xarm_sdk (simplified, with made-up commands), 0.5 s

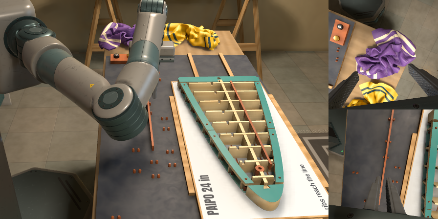R 331 -450 1006, 0 0 -100, 86 -50 0, 14. L 638 172 1106, 0 0 -100, 0 100 0, 128. Base. Camera -235 -1266 1620, 50 66 -56, 81 -58 4
right.set_servo_cartesian([331.4, -450.4, 1005.7, -179.8, 0.0, 59.7])
right.set_gripper_position(91)
left.set_servo_cartesian([638.2, 172.3, 1105.6, 179.9, -0.1, 180.0])
left.set_gripper_position(850)
base.move(0.0, 0.0, 0.0)

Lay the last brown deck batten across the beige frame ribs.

right.set_servo_cartesian([374.8, -378.7, 950.5, -180.0, -0.2, 59.7])
left.set_servo_cartesian([638.8, 172.6, 1105.2, 180.0, -0.1, 180.0])
base.move(-0.1, 0.0, 0.0)
